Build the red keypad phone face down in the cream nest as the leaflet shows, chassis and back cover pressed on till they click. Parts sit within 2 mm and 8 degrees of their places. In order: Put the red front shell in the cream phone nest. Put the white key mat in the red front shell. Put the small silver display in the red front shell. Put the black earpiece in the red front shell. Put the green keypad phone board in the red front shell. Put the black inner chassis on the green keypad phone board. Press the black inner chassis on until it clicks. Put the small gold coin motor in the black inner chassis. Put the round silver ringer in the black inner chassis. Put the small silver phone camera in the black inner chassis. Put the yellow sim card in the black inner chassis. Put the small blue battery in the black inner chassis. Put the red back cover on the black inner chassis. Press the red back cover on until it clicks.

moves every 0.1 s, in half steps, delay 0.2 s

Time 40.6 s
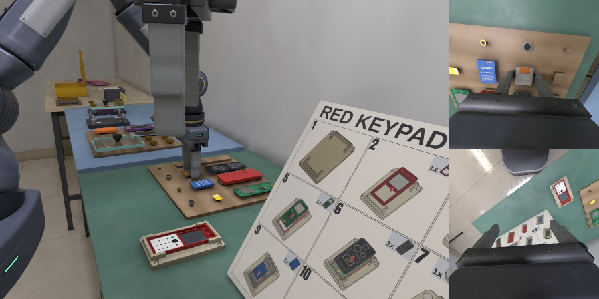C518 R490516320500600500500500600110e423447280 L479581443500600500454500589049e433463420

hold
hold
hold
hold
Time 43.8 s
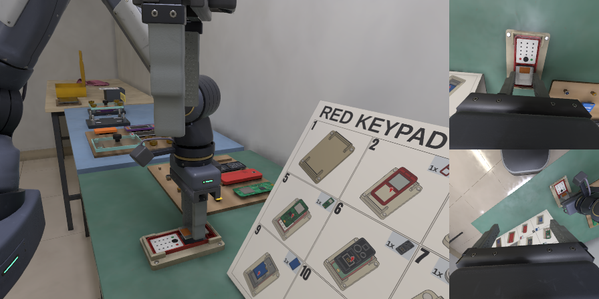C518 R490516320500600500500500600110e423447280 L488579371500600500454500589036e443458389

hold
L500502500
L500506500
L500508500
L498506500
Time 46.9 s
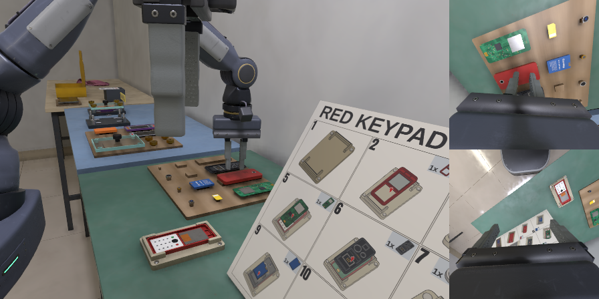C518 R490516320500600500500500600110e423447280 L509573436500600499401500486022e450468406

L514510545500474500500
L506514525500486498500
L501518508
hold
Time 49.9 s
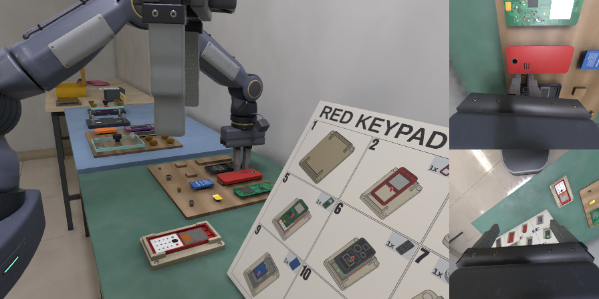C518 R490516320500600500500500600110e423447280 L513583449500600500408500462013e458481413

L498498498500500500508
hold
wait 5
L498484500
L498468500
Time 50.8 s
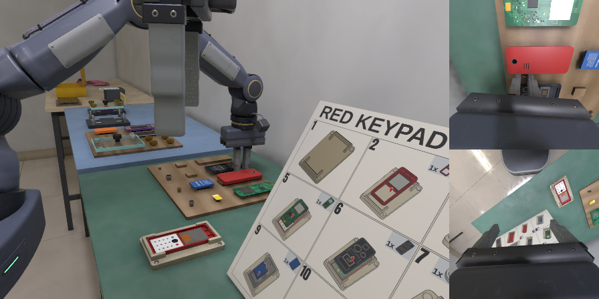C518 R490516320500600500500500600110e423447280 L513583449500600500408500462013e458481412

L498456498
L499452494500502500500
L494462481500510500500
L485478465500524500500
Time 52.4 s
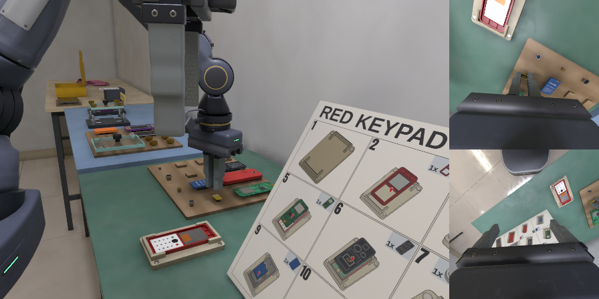C518 R490516320500600500500500600110e423447280 L495573403500600500426500567013e440458400

L498534498
L498520500
L498508500
L498502500500500500513
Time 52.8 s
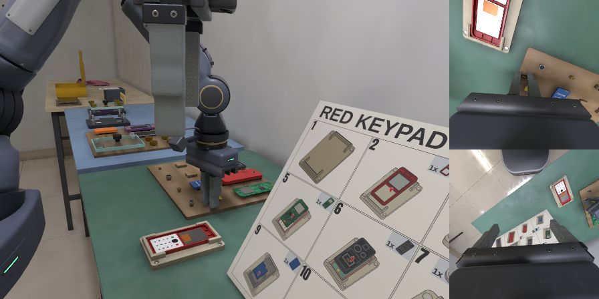C518 R490517320500600500500500600110e423447280 L494582400500600500431500573013e445462400

hold
hold
hold
hold
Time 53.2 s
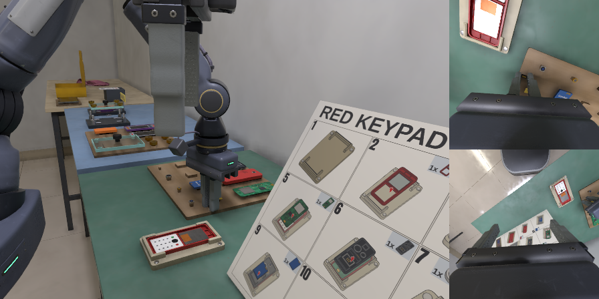C518 R490516320500600500500500600110e423447280 L494583400500600500431500573014e446462400

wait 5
L498500500
hold
hold
L498498500
hold
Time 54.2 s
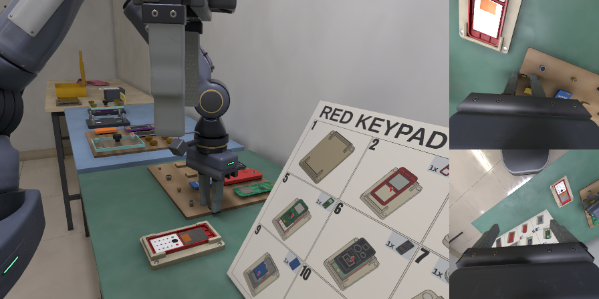C518 R490516320500600500500500600110e423447280 L494583400500600500431500573026e446462400

hold
L498498500500508500500
L496498498500518500500
L496498498500524500500
L494498495500526500500
L494498495500526500500
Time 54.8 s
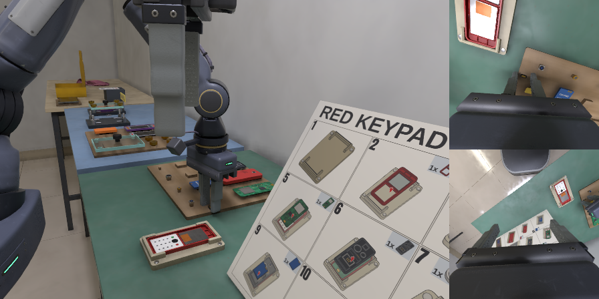C518 R490516320500600500500500600110e423447280 L494583400500600500438500578026e446462400

L494500497500526500500
L496500498500522500500
L496498498500518500500
hold
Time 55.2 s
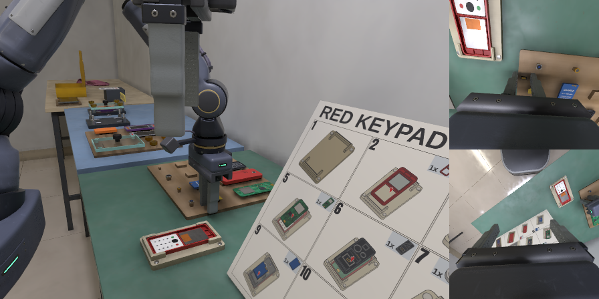C518 R490516320500600500500500600110e423447280 L493583399500600500454500589026e445462402

hold
hold
L498498498500500500485
hold
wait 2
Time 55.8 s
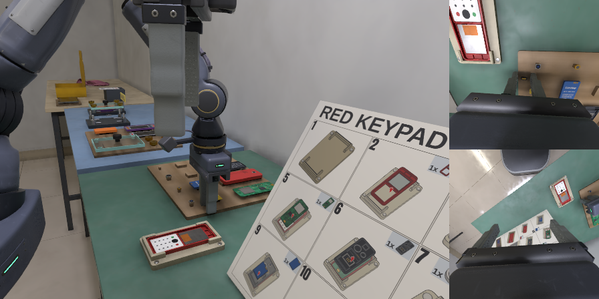C518 R490516320500600500500500600110e423447280 L493583399500600500459500591026e445462403

hold
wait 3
L498484500
L498468496
L500456482e474482500
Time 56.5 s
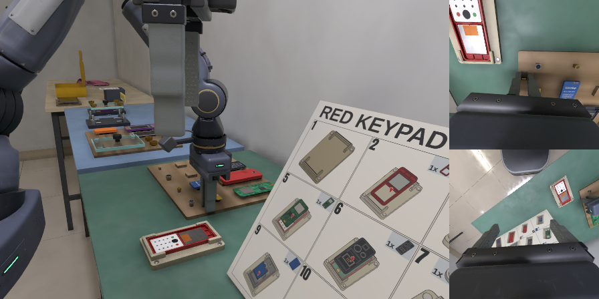C518 R490516320500600500500500600110e423447280 L493583399500600500459500591013e445462403

L499454464500498500500e475480492
L499466442500496500500e488484477
L498484426500494500500e503492464
L497496419502494500500e509498461
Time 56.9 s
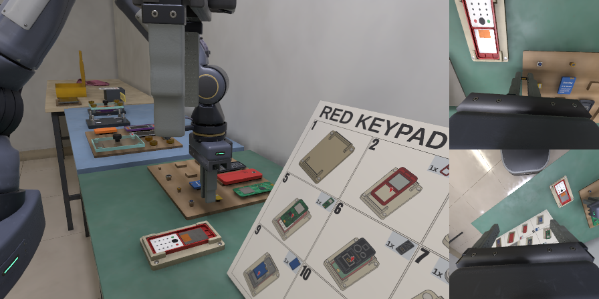C518 R490516320500600500500500600110e423448280 L493575395500600500459500591013e440459402

L497502423500494500500e511500463
L497514442500496500500
L497524462500496500500
L498526478
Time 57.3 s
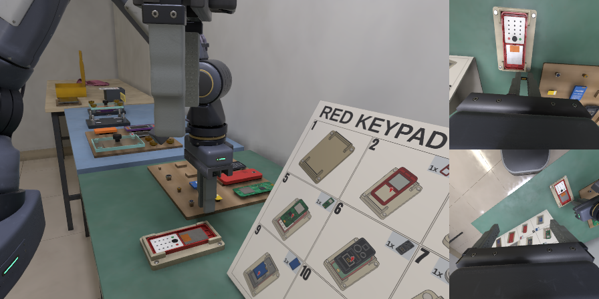C518 R490517320500600500500500600110e423448280 L493573379500600500455500589013e441458394

L499520492
L498512500
hold
hold
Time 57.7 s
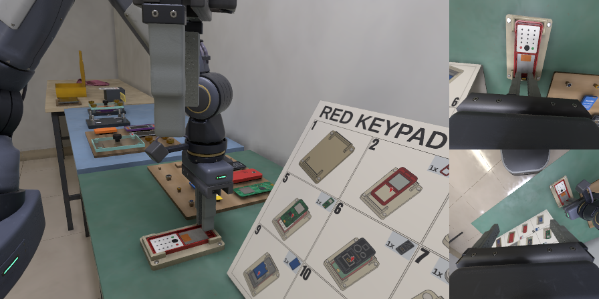C518 R490516320500600500500500600110e423448280 L493578374500600500453500588013e445460390

hold
L500504498
L500508498
L498510500
L498508500
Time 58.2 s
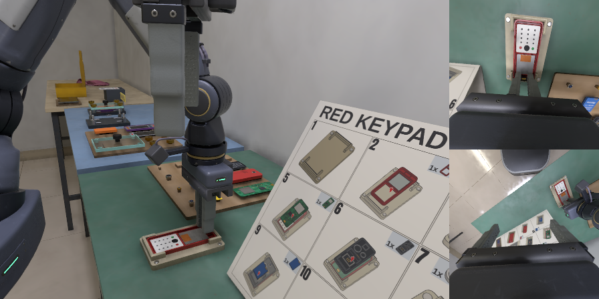C518 R490516320500600500500500600110e423448280 L493579374500600500453500588013e445460390

L498504500
L498500500500498498505
hold
L498498500500500500500
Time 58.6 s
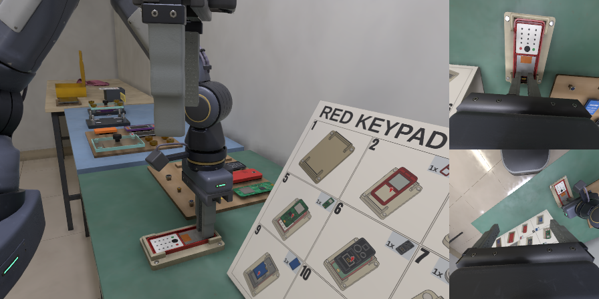C518 R490516320500600500500500600110e423448280 L493581374500600500453500588013e447461390

hold
hold
hold
L500482500
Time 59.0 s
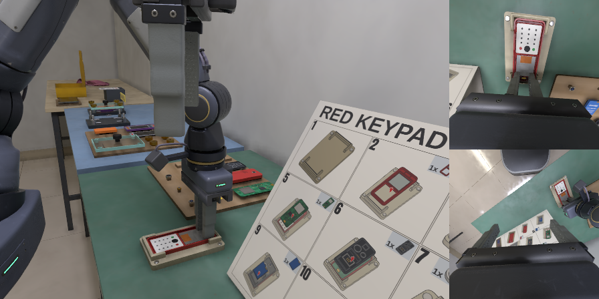C518 R490516320500600500500500600110e423448280 L493581374500600500453500588018e447461390

L500464502500504500500
L505458508500522500500
L510462519500542500539
L517478532500562500500
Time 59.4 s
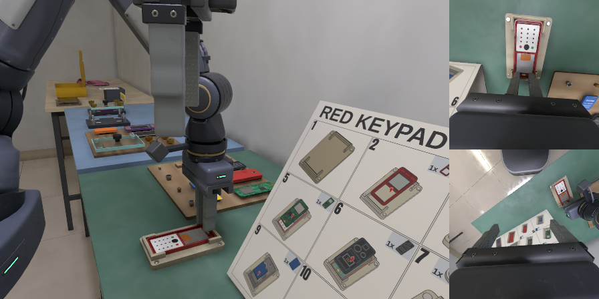C518 R490516320500600500500500600110e423448280 L493577374500600500455500590018e444459390

L522492542500578500500
L526498546500588500500
L528498549500594500500
L526500548500598500500
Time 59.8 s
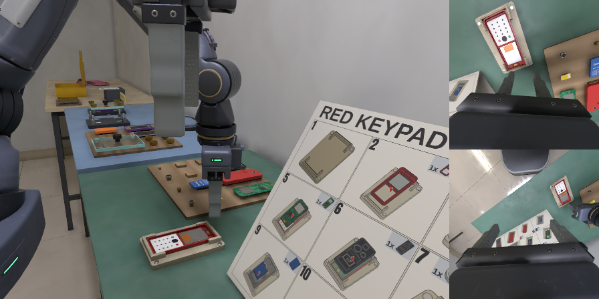C518 R490516320500600500500500600110e423448280 L497573382500600500503500600048e443460398

L526500548500598498500
L528498551500600498500
L528498551502600500500
L530498549502598500500
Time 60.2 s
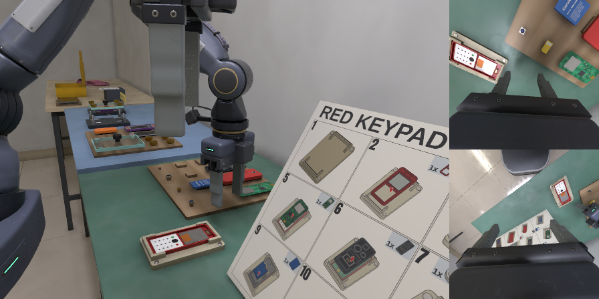C518 R490516320500600500500500600110e423448280 L503573392500600500567500574057e444464408

L528498549500598500500
L526498548500598498500
L526500548500598498500
L528498549500598500500
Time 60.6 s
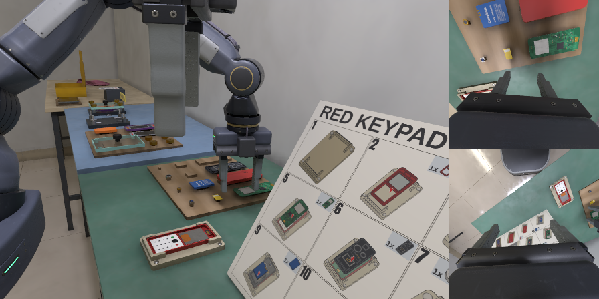C518 R490516320500600500500500600110e423448280 L510573403500600500599500510057e446470417

L528498547500594500500
L526498544502590498500
L523500540502582498500
L517500532500568500500
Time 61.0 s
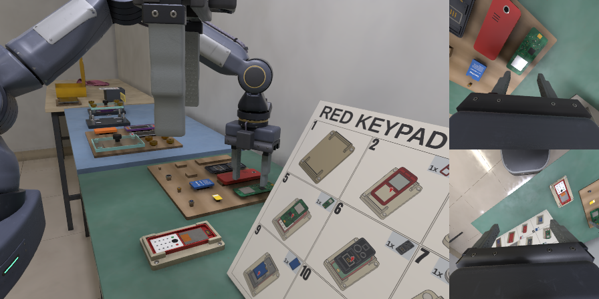C518 R490516320500600500500500600110e423448280 L516573414500600500582500443057e447477424

L514502523500550500500
L507510513500530500500
L502516504500514500500
L500512500
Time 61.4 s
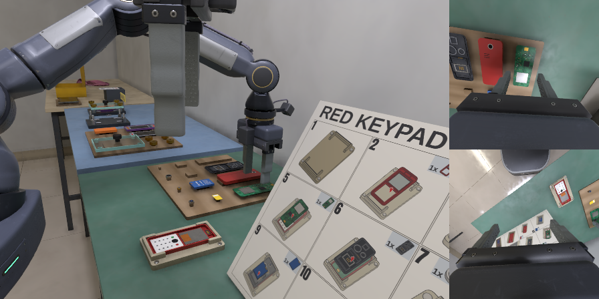C518 R490516320500600500500500600110e423448280 L520574420500600500549500413057e449482428

hold
hold
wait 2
L498506500
L498514502
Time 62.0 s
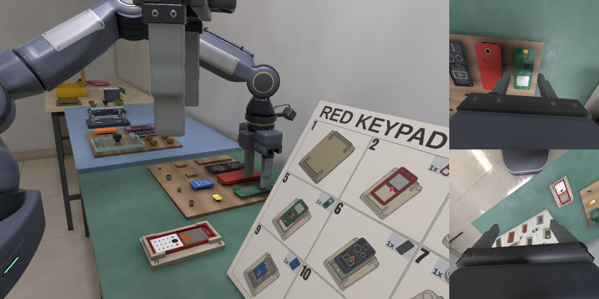C518 R490516320500600500500500600110e423448280 L520576420500600500546500411057e450484429

L498518502
L500516500
L500514500
L498510500
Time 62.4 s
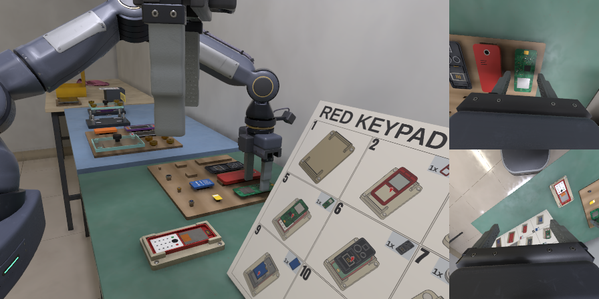C518 R490516320500600500500500600110e423448280 L520579421500600500546500411057e450486429

L498504498
hold
hold
L498498498500500498485
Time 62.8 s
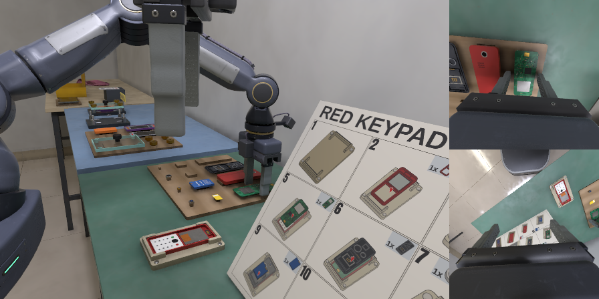C518 R490516320500600500500500600110e423448280 L520581421500600500546500411057e451487430

hold
hold
hold
hold
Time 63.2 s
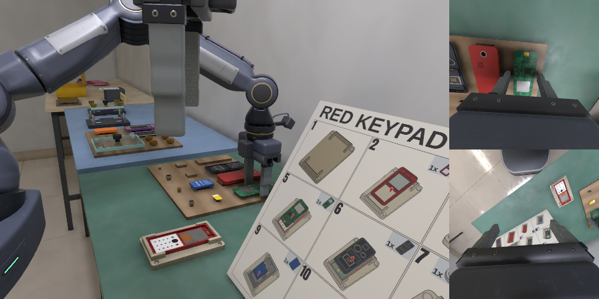C518 R490516320500600500500500600110e423448280 L520581421500600500546500411057e451487430

hold
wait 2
L498482500
L496468498500496500500
L491458487500482500500
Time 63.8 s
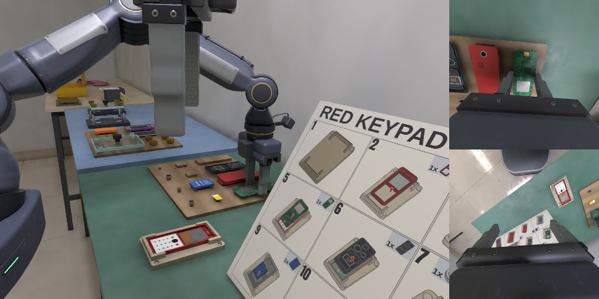C518 R490516320500600500500500600110e423448280 L520581421500600500546500411044e451487430

L484460477500466500500
L477474468500446500500
L469490461500432500500
L464496453500420500500
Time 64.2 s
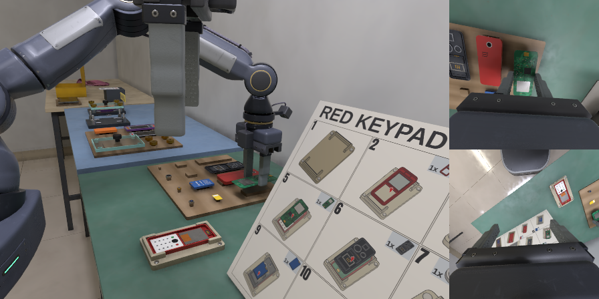C518 R490516320500600500500500600110e423448280 L519574419500600500558500418044e448481428

L462498447500412502500e492470475
L462498447500410502500
L460500446500408500500
L459498444500406500500
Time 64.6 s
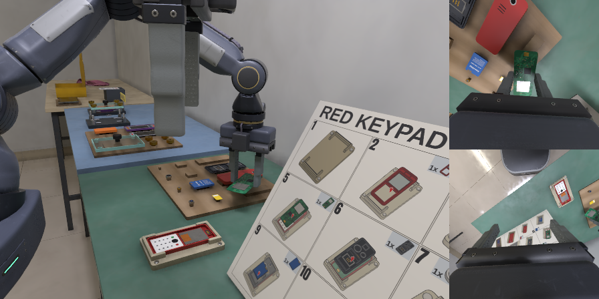C518 R490516320500600500500500600110e423448280 L512573409500600500592500462044e446474423

L460498446500408500500
L462498449500410500500
L460498446500408500500
L460498446500408500500
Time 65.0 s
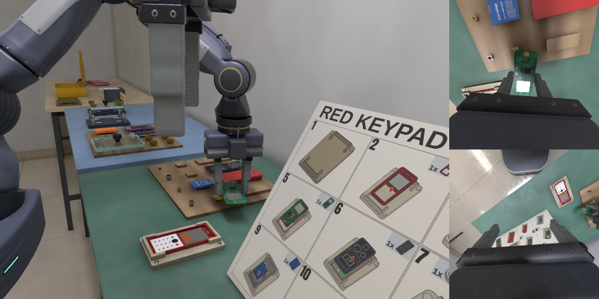C518 R490516320500600500500500600110e423447280 L504573398500600500596500528044e444467415

L460498446498408500500
L460498446498408500500
L460498446500408500500
L460498448500410502500
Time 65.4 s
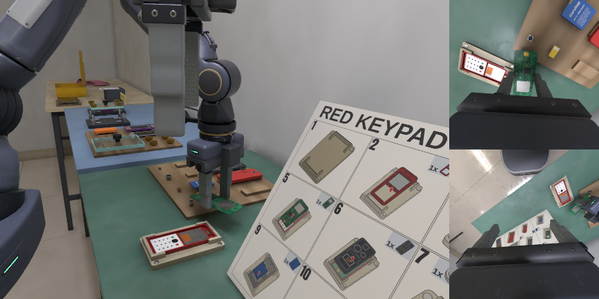C518 R490516320500600500500500600110e423447280 L496573387500600500558500582044e441461407

L462498449500412502500
L466498455500420500500
L471500461500434500500
L477510470498448500500
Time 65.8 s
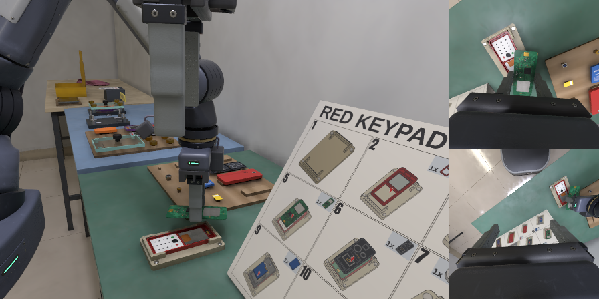C518 R490516320500600500500500600110e423447280 L488573376500600500495500600044e439457397

L484522479500462500500
L491526489500480500500
L496522496
L498512500
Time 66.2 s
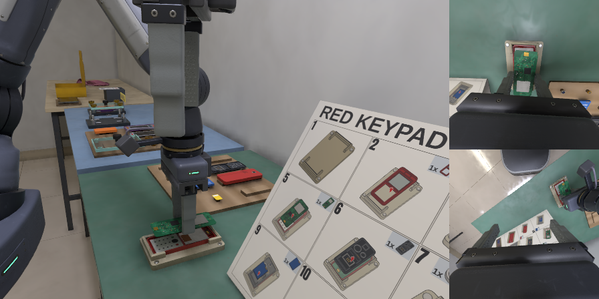C518 R490516320500600500500500600110e423447280 L483576369500600500456500590044e439455390

L498504500500500500500
hold
L498498500
hold
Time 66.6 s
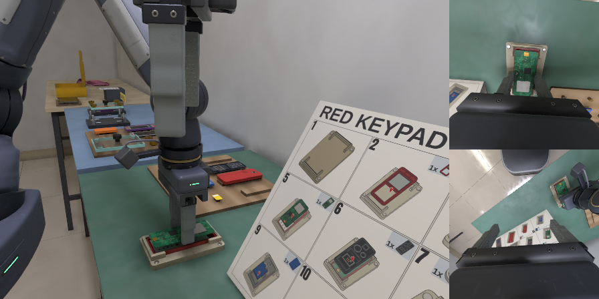C518 R490516320500600500500500600110e423447280 L483579369500600500454500589044e441457388

L498502500
L498508500
L498510500
L498506500
L498502500
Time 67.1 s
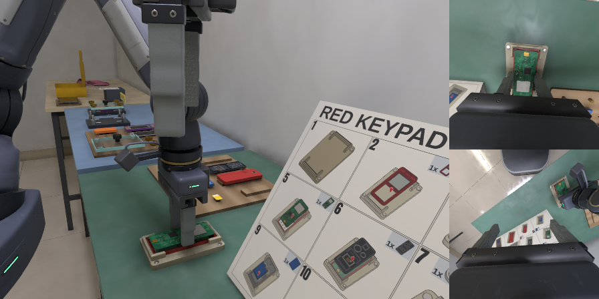C518 R490516320500600500500500600110e423447280 L483580369500600500454500589044e442457388

L498500500500500498505
hold
hold
hold
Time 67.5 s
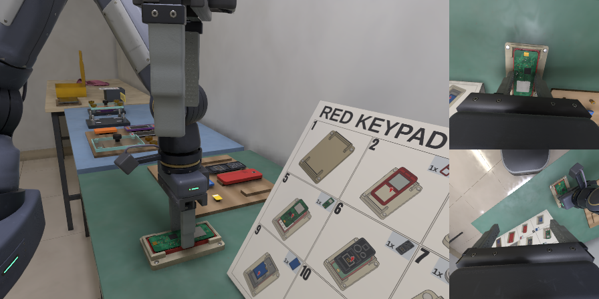C518 R490516320500600500500500600110e423447280 L483581369500600500454500589046e442457388

hold
hold
L498494500
L498488500500500500464
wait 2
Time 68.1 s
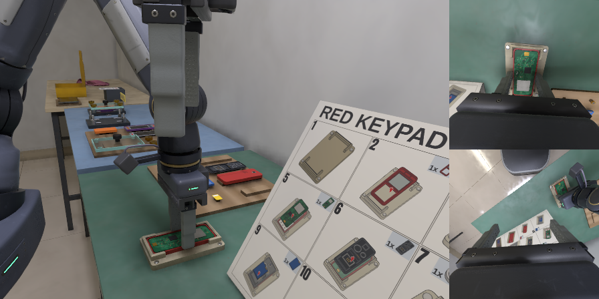C518 R490516320500600500500500600110e423447280 L483580369501600500454500589049e442457388

hold
hold
hold
hold
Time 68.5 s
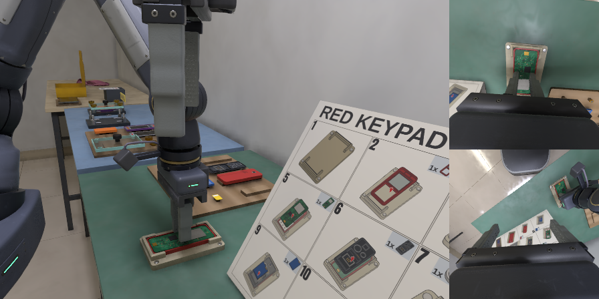C518 R490516320500600500500500600110e423447280 L483579369500600500454500589015e441457388

L494500497
L492504495
L492506495
L496508498
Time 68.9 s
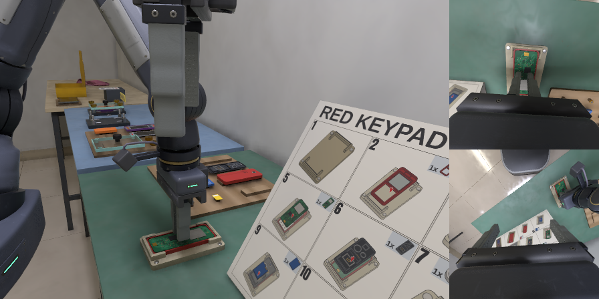C518 R490516320500600500500500600110e423447280 L482580368500600500454500589013e441457388

hold
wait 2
L498502502
L498502504
L497502506
